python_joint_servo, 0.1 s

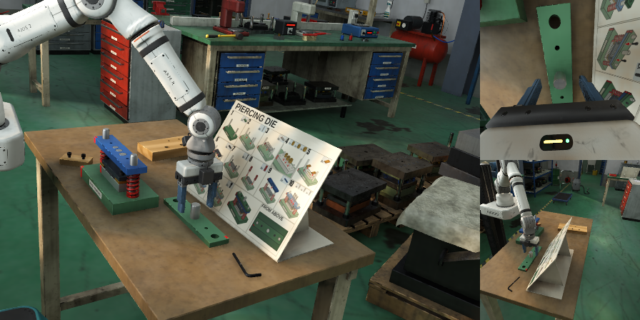R joints 38 54 86 0 40 46, 543 -371 51, -1 1 -100, 99 11 -1, 74. Torso joints 608. Base. Camera 40 -1428 652, 47 80 -37, 88 -46 11
arm.servo_j([0.655, 0.938, 1.508, 0.003, 0.706, 0.808])
arm.gripper.move(0.074)
torso.move(0.608)
base.move(0.000, 0.000, 0.000)

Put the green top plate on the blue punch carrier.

arm.servo_j([0.655, 0.978, 1.499, 0.003, 0.673, 0.808])
